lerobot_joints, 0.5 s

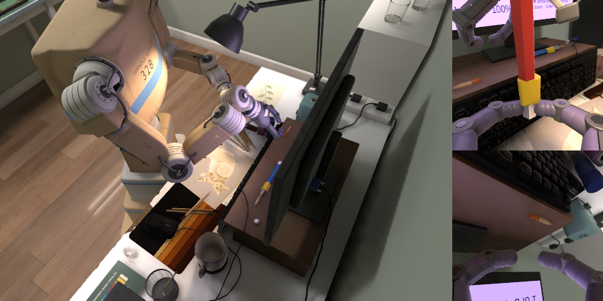R joints 29 4 -25 102 -46 -80 -20, 516 -91 214, 67 19 -72, -14 98 13, 22, tips 0 -19 130, 0 19 131. L joints 4 5 -23 96 -39 -16 97, 399 -39 165, 49 -84 -25, -87 -50 -4, 9, tips 0 14 130, 0 -11 131. Torso joints 555. Base. Camera 373 -811 1020, -4 61 -79, 100 3 -3
{"right_j1.pos": 29.4, "right_j2.pos": 3.9, "right_j3.pos": -25.1, "right_j4.pos": 102.0, "right_j5.pos": -46.3, "right_j6.pos": -79.9, "right_j7.pos": -19.7, "right_grip.pos": 17, "right_thumb_x.pos": 0.0, "right_thumb_y.pos": -19.4, "right_thumb_z.pos": 130.1, "right_index_x.pos": 0.0, "right_index_y.pos": 19.2, "right_index_z.pos": 130.5, "left_j1.pos": 3.7, "left_j2.pos": 5.3, "left_j3.pos": -22.7, "left_j4.pos": 95.5, "left_j5.pos": -39.2, "left_j6.pos": -15.5, "left_j7.pos": 96.6, "left_grip.pos": 7, "left_thumb_x.pos": 0.0, "left_thumb_y.pos": 14.2, "left_thumb_z.pos": 130.2, "left_index_x.pos": 0.0, "left_index_y.pos": -11.1, "left_index_z.pos": 130.8, "t1.pos": 555.0, "forward.pos": 0.0, "left.pos": 0.0, "turn_left.pos": 0.0}

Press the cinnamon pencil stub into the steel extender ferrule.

{"right_j1.pos": 45.4, "right_j2.pos": -7.5, "right_j3.pos": -2.7, "right_j4.pos": 68.6, "right_j5.pos": -75.6, "right_j6.pos": -75.2, "right_j7.pos": -42.3, "right_grip.pos": 17, "right_thumb_x.pos": 0.0, "right_thumb_y.pos": -19.9, "right_thumb_z.pos": 130.1, "right_index_x.pos": 0.0, "right_index_y.pos": 19.9, "right_index_z.pos": 130.4, "left_j1.pos": 3.7, "left_j2.pos": 5.3, "left_j3.pos": -22.7, "left_j4.pos": 95.6, "left_j5.pos": -39.2, "left_j6.pos": -15.5, "left_j7.pos": 96.6, "left_grip.pos": 0, "left_thumb_x.pos": 0.0, "left_thumb_y.pos": -7.3, "left_thumb_z.pos": 114.8, "left_index_x.pos": 0.0, "left_index_y.pos": 22.5, "left_index_z.pos": 96.0, "t1.pos": 554.7, "forward.pos": 0.0, "left.pos": 0.1, "turn_left.pos": 0.0}
